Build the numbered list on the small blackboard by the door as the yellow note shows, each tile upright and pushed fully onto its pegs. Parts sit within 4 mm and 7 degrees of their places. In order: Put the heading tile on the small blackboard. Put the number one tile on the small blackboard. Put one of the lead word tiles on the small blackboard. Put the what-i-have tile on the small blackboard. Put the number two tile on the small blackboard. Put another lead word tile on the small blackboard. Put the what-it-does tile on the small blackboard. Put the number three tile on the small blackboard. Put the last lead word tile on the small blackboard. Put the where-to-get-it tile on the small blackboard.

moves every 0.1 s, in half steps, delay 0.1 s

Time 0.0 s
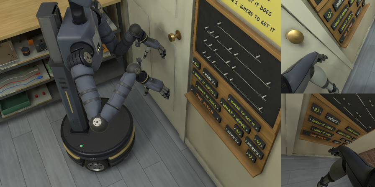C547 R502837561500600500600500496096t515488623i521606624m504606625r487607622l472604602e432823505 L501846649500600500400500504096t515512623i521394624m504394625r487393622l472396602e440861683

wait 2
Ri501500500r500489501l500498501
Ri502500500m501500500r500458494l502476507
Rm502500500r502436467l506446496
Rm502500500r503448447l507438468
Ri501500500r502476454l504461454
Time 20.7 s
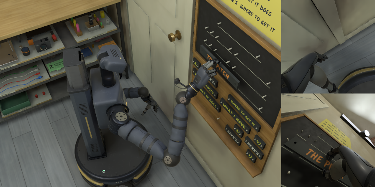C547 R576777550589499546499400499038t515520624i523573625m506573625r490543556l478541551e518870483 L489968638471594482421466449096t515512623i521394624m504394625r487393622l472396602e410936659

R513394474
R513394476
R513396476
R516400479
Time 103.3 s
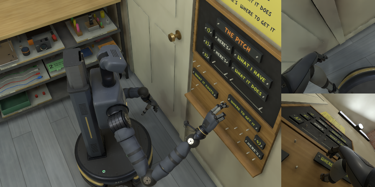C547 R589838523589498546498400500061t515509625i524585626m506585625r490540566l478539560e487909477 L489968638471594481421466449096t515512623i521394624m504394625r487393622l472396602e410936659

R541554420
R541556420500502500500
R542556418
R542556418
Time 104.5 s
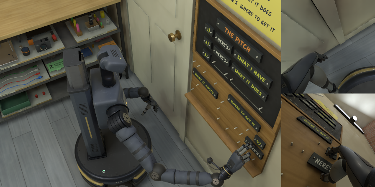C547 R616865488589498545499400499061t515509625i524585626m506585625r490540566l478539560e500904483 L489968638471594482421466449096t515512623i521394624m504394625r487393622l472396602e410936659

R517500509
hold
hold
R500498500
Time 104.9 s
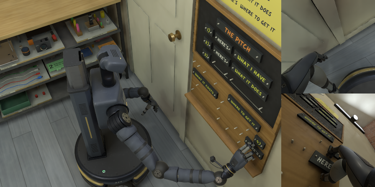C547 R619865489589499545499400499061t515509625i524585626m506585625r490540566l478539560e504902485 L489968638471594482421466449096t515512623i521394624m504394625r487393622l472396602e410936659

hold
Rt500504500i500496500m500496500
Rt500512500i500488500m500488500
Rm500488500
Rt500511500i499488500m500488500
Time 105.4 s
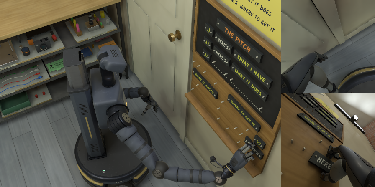C547 R619865489589499545499400499054t515512625i524581626m506581626r490540566l478539560e504902485 L489968638471594482421466449096t515512623i521394624m504394625r487393622l472396602e410936659

Rt500508500i499494500m500494500
Rt501506499i499496499m500497499
Rt502521495i499490497m500491496r500500498l501500498
Rt503534488i498483495m499484493r500500497
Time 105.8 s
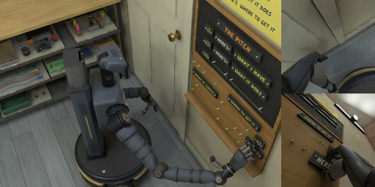C547 R619865489589499545499400499040t515518625i524574626m506574626r490540566l478539560e504902485 L489968638471594481421466449096t515512623i521394624m504394625r487393622l472396602e410936659

Rt503536487i498481495m499482493l501500497
Rt504538487i498479495m499480493r500500497
Rt504537487r500500497l501500498
Rl500500498
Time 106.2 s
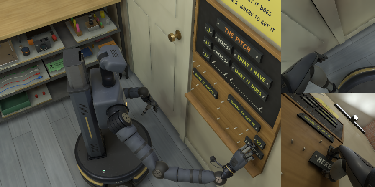C547 R619865489589499545499400499038t515520624i524573625m506573625r490540562l479539557e504902485 L489968638471594481421466449096t515512623i521394624m504394625r487393622l472396602e410936659

Rt504535488i498481495m500482494r500500497l500500498
Rt503532490i498482496m500483495l500500498
R494498497t503530491i498483496m500484495r500501497l500501498
R491498496t503529491i498484496l500501498
R483498491t502528492m499485495r500501498l500501498
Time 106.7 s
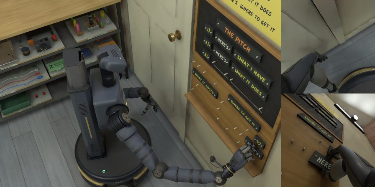C547 R619865489589499545499400499038t515520624i524573626m507573626r490540559l479540554e503903485 L489968638471594481421466449096t515512623i521394624m504394625r487393622l472396602e410936659

R479498490t502527492i499485496m499486495r500501499l500501498
R472498487t502526493i499486497r500501499
R468498488l500501499
R464486499t502527493r499501499
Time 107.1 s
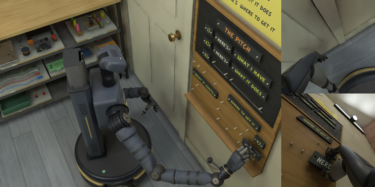C547 R614865487589499545499400499038t515519624i524572626m506572625r490542557l478541551e497905481 L489968638471594481421466449096t515512623i521394624m504394625r487393622l472396602e410936659

R462472517t503528493r499501499
R460454541e469516490
R458440559
R460432572
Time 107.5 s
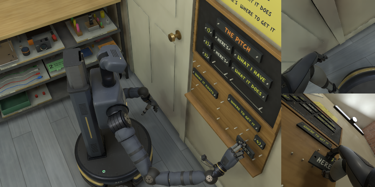C547 R606859490589499545499400499038t515519624i524572626m506572625r490542556l478542551e491907478 L489968638471594482421466449096t515512623i521394624m504394625r487393622l472396602e410936659

R459430576t503529492r500501500
R461430578
R461428576t503530491i498485496
R461428576
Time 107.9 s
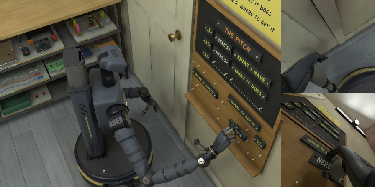C547 R598844506589499545499400499038t515519624i524572626m506572625r490543556l478542551e488907476 L489968638471594482421466449096t515512623i521394624m504394625r487393622l472396602e410936659

R459428578t503531491m499485495
R459428578
R459428576
R461430576
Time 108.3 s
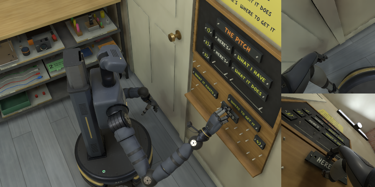C547 R589829523589499545499400499038t515519624i524572625m506572625r490543556l478542551e490902473 L489968638471594482421466449096t515512623i521394624m504394625r487393622l472396602e410936659

R461428578
R459428578e542440496
R459428576
R461430576
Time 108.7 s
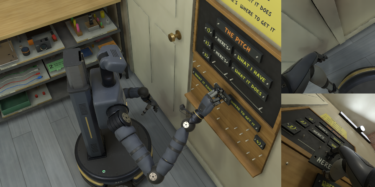C547 R581814539589499545499400499038t515519624i524572625m506572625r490543556l478542551e498891472 L489968638471594482421466449096t515512623i521394624m504394625r487393622l472396602e410936659

R467432577
R479442569
R491454557
R505472540
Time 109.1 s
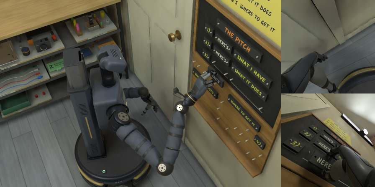C547 R574800555589499545499400499038t515519624i524572625m506572625r490543556l478542551e511879478 L489968638471594482421466449096t515512623i521394624m504394625r487393622l472396602e410936659

R512486525
R510494510
hold
hold
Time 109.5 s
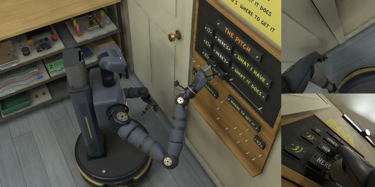C547 R576796561589499545499400499038t515519624i524572625m506572625r490543556l478542551e516877484 L489968638471594482421466449096t515512623i521394624m504394625r487393622l472396602e410936659

hold
R502500500500498500500
R504500503
R506500503
R505500505
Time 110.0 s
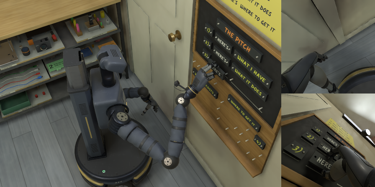C547 R576796562589499546499400499038t515519624i524572625m506572625r490543556l478542551e517877484 L489968638471594482421466449096t515512623i521394624m504394625r487393622l472396602e410936659

R507500505
R509500506
R509500504
R509498504
